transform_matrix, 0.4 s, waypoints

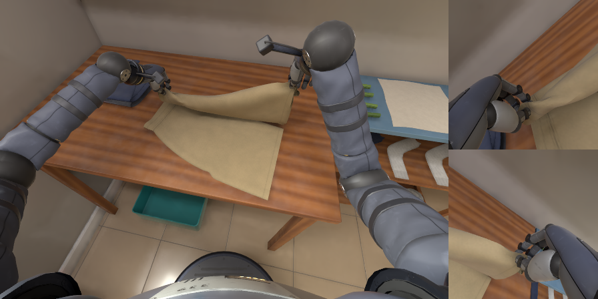R 567 -194 206, 15 -5 -99, 94 -29 16, 0, tips 20 50 120, 25 61 126, 5 54 124, -12 52 122, -27 54 109. L 690 209 89, 16 -5 -99, -94 30 -17, 0, tips 18 -48 121, 28 -59 126, 3 -58 125, -12 -52 122, -28 -53 109. Base. Camera 122 -1 547, 57 -1 -82, -1 -100 0
right matrix: 0.290 0.945 0.153 0.567 0.957 -0.285 -0.050 -0.194 -0.003 0.161 -0.987 0.206; gripper: 0.000; thumb: 0.020 0.050 0.120; index: 0.025 0.061 0.126; middle: 0.005 0.054 0.124; ring: -0.012 0.052 0.122; little: -0.027 0.054 0.109
left matrix: -0.299 -0.940 0.161 0.690 -0.954 0.296 -0.046 0.209 -0.004 -0.168 -0.986 0.089; gripper: 0.000; thumb: 0.018 -0.048 0.121; index: 0.028 -0.059 0.126; middle: 0.003 -0.058 0.125; ring: -0.012 -0.052 0.122; little: -0.028 -0.053 0.109
base: 0.000 0.000 0.000

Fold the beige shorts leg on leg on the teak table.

right matrix: 0.290 0.945 0.153 0.567 0.957 -0.286 -0.050 -0.194 -0.003 0.161 -0.987 0.204; thumb: 0.020 0.073 0.106; index: 0.020 0.038 0.116; middle: 0.005 0.049 0.121
left thumb: 0.020 -0.074 0.106; index: 0.019 -0.037 0.117; middle: 0.004 -0.048 0.120; ring: -0.012 -0.053 0.122
base: 0.000 0.000 0.001
